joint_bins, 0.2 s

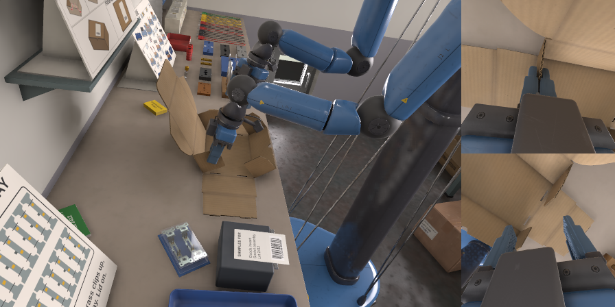R joints -4 -10 116 6 -90 -41, 431 -166 140, 28 12 -95, 70 -70 12, 76. L joints -21 9 83 -4 -80 21, 510 69 64, 21 0 -98, 0 -100 0, 7. Torso joints 798. Base. Camera 575 788 623, -13 -79 -59, -99 4 15

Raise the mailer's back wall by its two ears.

125 130 134 125 100 81 205 118 102 146 108 171 146 0 128 128 128 128
